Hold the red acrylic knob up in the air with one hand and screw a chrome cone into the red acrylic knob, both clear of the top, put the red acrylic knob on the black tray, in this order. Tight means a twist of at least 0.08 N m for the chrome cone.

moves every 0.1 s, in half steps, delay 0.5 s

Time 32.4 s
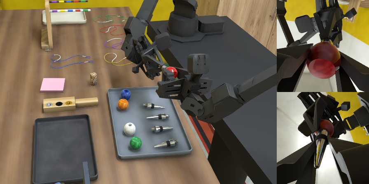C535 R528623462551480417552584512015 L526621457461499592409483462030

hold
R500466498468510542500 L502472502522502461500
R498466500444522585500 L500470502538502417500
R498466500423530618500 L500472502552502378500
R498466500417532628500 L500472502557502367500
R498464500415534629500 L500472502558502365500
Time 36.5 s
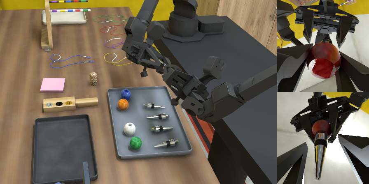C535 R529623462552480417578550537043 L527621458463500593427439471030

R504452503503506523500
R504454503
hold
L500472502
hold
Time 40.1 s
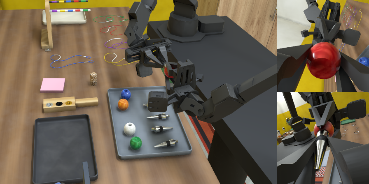C535 R528623461548503412415526455016 L524620457458499591497600500030

R507462493563498366500 L514476514443504647500
R507464493560498373500 L514480514446504640500
R505464493541498407500 L510478514461502604500
R505466493519500448538 L508478511479502562500
hold
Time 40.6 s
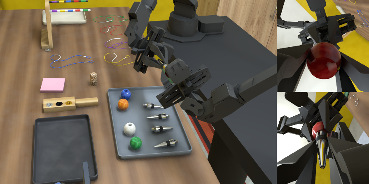C535 R529623461549502413479597491016 L525620457460498592418545465030

R505468493
hold
hold
hold
R498468498470500544500 L500472502520502460500
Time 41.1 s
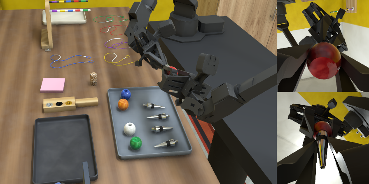C535 R529622461549501413552580530025 L526620458462499593415461465030

R498468498447500587500 L499470504538502417500
R498468500428502623500 L499468504553502380500
R498468500420502634500 L498468502557502369500
R498468500420502636500 L498468502560502365500
R498468500420502636500 L498468502560502363500
R498468500420502636500 L498468502560502363500
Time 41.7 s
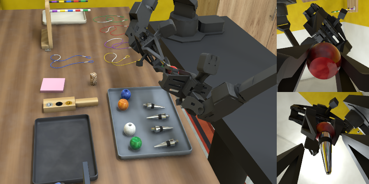C535 R529622461549500413546585526054 L527621459463500593412469465030

R498468500420502636500 L498468502560502363500
R498468500420502636500 L500468502558502365500
R498468500420502636500 L500468502558502365500
R498468500420502636500 L500468502560502365500
R498468500420500636500 L500468502560502365500
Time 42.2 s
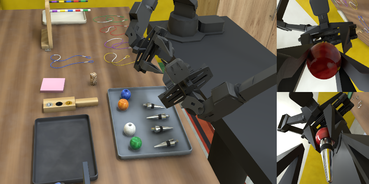C535 R529622461549500413458588477054 L527621459463500593431567473030

R498470500420500634500 L500466502560502365500
R498470500420500636500 L500466502560502365500
R498470498420502636500 L500466502560502365500
R496470497420502636500 L502466502560502365500
R496470497420502636500 L502466502560502365500
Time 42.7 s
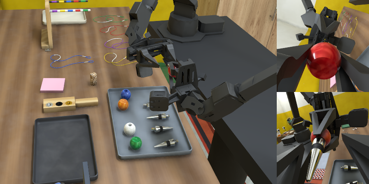C535 R529622461549500413413499451054 L527621459463500593522597509030

R496470497420502636500 L502466502560502363500
R496470497420502638500 L500466502560502363500
R496470497420502638500 L500466500560502363500
R496470497420502638500 L500466500560502365500
R496468497420502636500 L500466502560502365500
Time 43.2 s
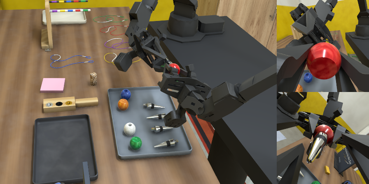C535 R530621461549500413459412477054 L527621459463500593590525536030

R498468498420502636500 L500466502560502365500
R498468498420502638500 L500466500560502365500
R498468498420502638500 L500466500560502365500
R498468498420502638500 L500466500560502363500
R498468498420502638500 L500468500560502363500
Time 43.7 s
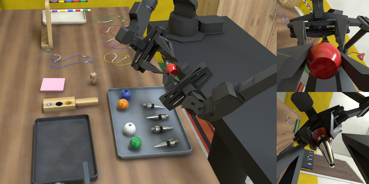C535 R530621461549500413548417527054 L527621459463500593562426525030

R498468500423502630500 L500468500557502371500
R498468500442502595500 L500468500543502409500
R498468500466502554500
hold
L500468500506500501500
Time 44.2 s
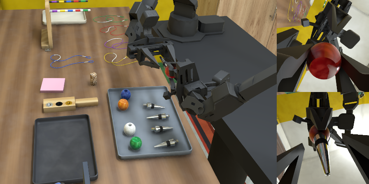C535 R529621461549500413587509549054 L527621459463500593469406487030

hold
R498468500
R498468500491500507490
R500462500491502507500 L500472500
R502456500493506505500 L500474502503500507500
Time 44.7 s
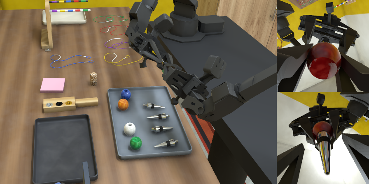C535 R529621461549500413570560539054 L527621459463500593427438471030

R502454500495510503500
R504454501497512504500
R506450501497512506500
R506452501497510506500
hold
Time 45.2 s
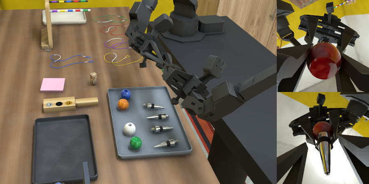C535 R529621461549500413570560539044 L527621459463500593427439470030

hold
hold
R504452503491502505460
R504452503491500505460
R504452503491500505465
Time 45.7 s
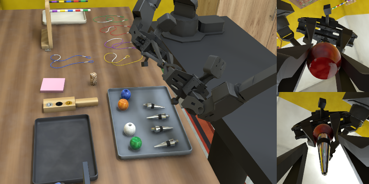C535 R529622460543504410572558537044 L527621459463500593427439470030

hold
R502452502492500497500 L502476502498500514500
R500450500510502459500 L502476502483500552500
R498448498528504415500 L502478502464500596500
R497446495543506381500 L502478502451500630500
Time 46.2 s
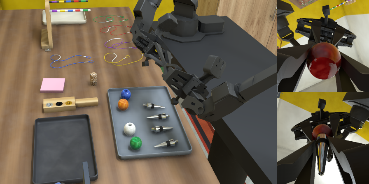C535 R530622460542505409573558537018 L527620459463500593427439470030

R495446493549506366500 L500480502445500644500
R495448493552506362500 L500480502443500647500
R495452493552506362500 L498480502442500649500
R495456493552508362500 L496478501442500649500
R497458492552508362500 L494476499442500649500
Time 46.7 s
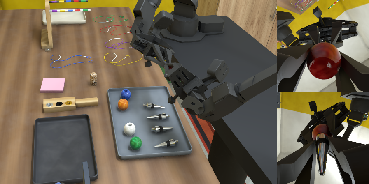C535 R530622460542505409586531541017 L527621459463500593448417479030

R497462493554508360500 L494474499442498649500
R499466494554506360500 L494474499442500649500
R501468494556506360500 L494472499442500649500
R501470494556506362500 L494470501444500650500
R501472494556506362500 L496466501444500650500
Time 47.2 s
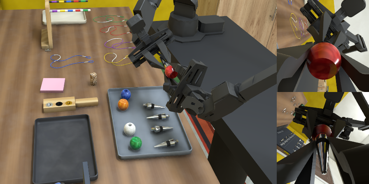C535 R529622460541505409567431527017 L527622459462502593542411520030

R503474494556506362500 L498464502446500652500
R505474497556506360500 L500462502446500652500
R507474497556506360500 L501462504444502652500
R507476497558504361500 L503464505444502650500
R507478497558504361500 L505464505444500650500
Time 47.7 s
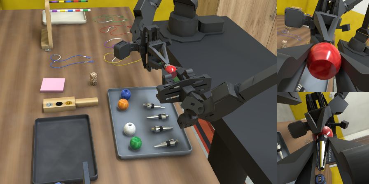C535 R529622460540506409476404484017 L525622458460503592592501540030

R507478497558504361500 L505464507444500652500
R507478495558506361500 L505464507444500652500
R507478495558506361500 L507466507444500650500
R505478493558506359500 L509468507442502649500
R505478493558506359500 L511470510442502649500
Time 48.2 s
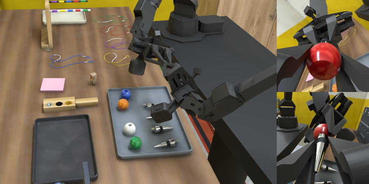C535 R529622460541506409411481458017 L525621458459501591541589518030

R503476492557506357500 L513470510442502651500
R503474492557506357500 L513470510444502652500
R501476492554506364500 L513470510447502644500
R501476492538504402500 L511470510463502606500
R503478492520502444500 L509470509481502564500
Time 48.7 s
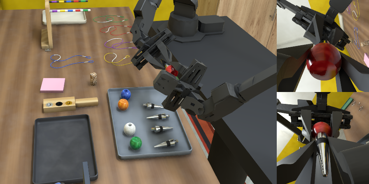C535 R530623460542507410442578479017 L525620458459499591446581477029

hold
hold
R505478491496500497527
hold
hold
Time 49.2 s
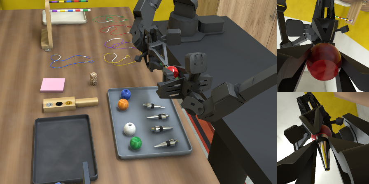C535 R530623460542505410524596517017 L526620458461499592408498461029

R501480494494500499500
hold
hold
hold
hold
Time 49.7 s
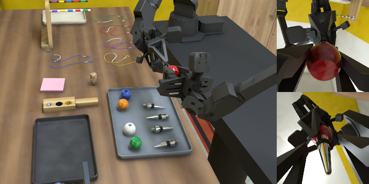C535 R530622460543505410529594519043 L527620459462499592408492462029

R500480498
R495470507493500505500 L500470500503500505500
R491458519491500509500 L497472495504498503500
R486456530490500511500
R482452542 L495474495504498503500
R475446561 L489482492502500500500
R469448578 L476492486499504494500
R463452592 L450502471490510484500
R461454593 L420514450482516473500
R466458582 L391522430471516464500
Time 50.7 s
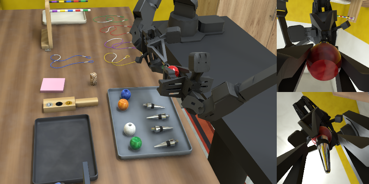C535 R529623461543505410528594519043 L526620459462499592408493462029

R477460565 L373526413460510458500
R488462543 L362530406451500459500
R495466523 L356532401445488462500
R499472510493500503500 L353532398444474468500
R498478502496500501500 L353530396443462476500
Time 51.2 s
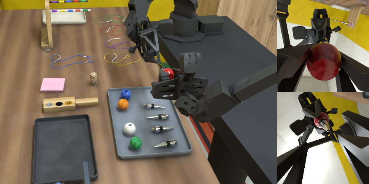C535 R523621474543505410527595518043 L522622456467506594406501467029

R500480500 L353528398446448484500
L356526403449440493500
L358524407455432504500
L363524414462432511500
L382534437471444516500
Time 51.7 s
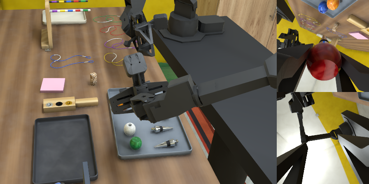C535 R520621482542505410527595517043 L498630439475543587410522463029

L406544464482462516500
L433544490490480513500
L455534506
L470512510
L480492509
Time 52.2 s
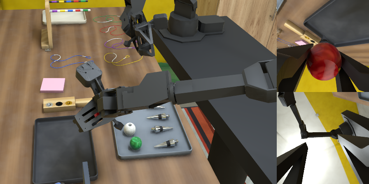C535 R520621482542505410527595518043 L472640420453571553435513425029

hold
hold
L487478508
L482484510503498505500
L478492511503498507500
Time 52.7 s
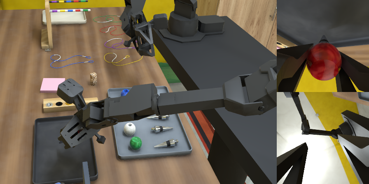C535 R520621482542505410527595518043 L460652415443573538448504415029

L474500510
L481512503
L488520496501498506500
L493522493
L499526492499498504500
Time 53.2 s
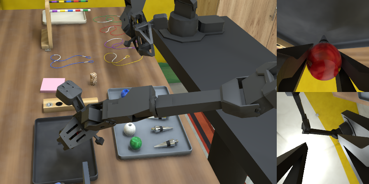C535 R520621482542505410527595518043 L459653416443573538448504414029

L501530492
L501524494500498502500
L501520496
L499514496
L498508498502498502490
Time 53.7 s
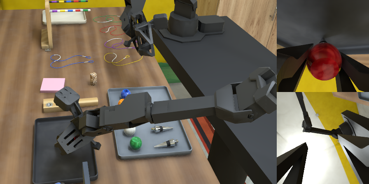C535 R520621482542505410527595518043 L457658417441572538449503414029

L496504499
L496498501
hold
L498496500500500502500
hold
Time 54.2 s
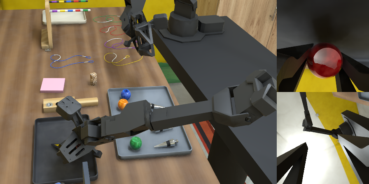C535 R520621482542505410527595518043 L458665416441572537449503414029

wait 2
L496488501501500504500
L494484501501498504500
L494486501
L496490499
L496496497
L496500497
L498502498
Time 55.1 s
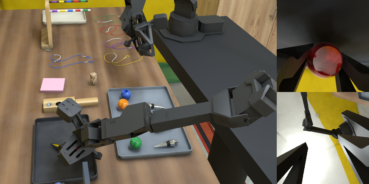C535 R520621482542505410527595518043 L458666416441571537449503414029

hold
L500504498
hold
hold
L500498500502498502500
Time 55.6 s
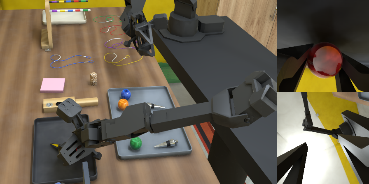C535 R520621482542505410527595518043 L458666416440570537450503413029

L500494502
L500498502
L502502502
L504508501
L504512501
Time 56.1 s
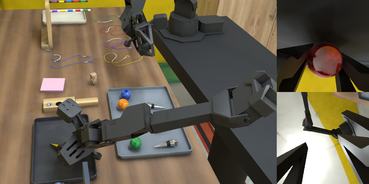C535 R520621482542505410527595518043 L457666416439570538450503413029

L506514501
L508516499
hold
hold
L502500500500500500500
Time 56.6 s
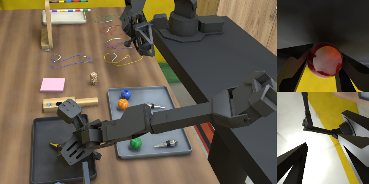C535 R520621482542505410527595518043 L457666416438569538451503413029

L496486501502498502525
L493482503501498504500
hold
L493482503
hold
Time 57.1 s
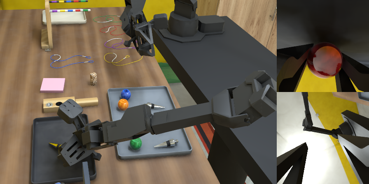C535 R520621482542505410527595518043 L457666416437568538451503413029

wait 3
L496478501
L496452499501500506500
L496422497503500508500
L503402494
L508380489
L510356485
L515342482
L517334482
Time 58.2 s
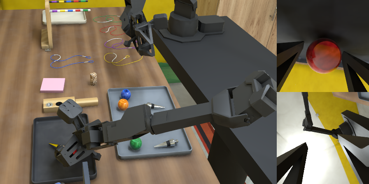C535 R520621482542505410527595518043 L457666416437568537452503412054

L518334484
L516346486
L512366490
L505394491
L501416494
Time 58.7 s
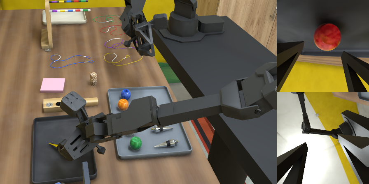C535 R520621482542505410527595518043 L460657415438568538452504413054

hold
hold
hold
hold
hold
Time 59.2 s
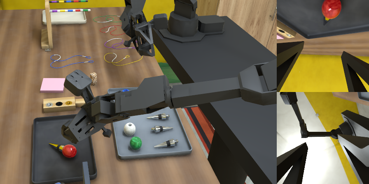C535 R520621482542505410527595518043 L464641413437568538452504413054

hold
hold
hold
hold
hold
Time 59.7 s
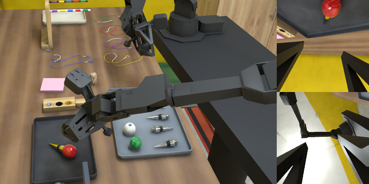C535 R520621482542505410527595518043 L464641412437568538451504413054

hold
hold
hold
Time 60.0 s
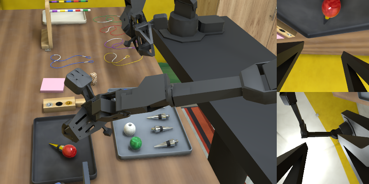C535 R520621482542505410527595518043 L464641412437568538451504413054

hold
hold
hold
hold
hold
hold
hold
hold
hold
L496434497
done
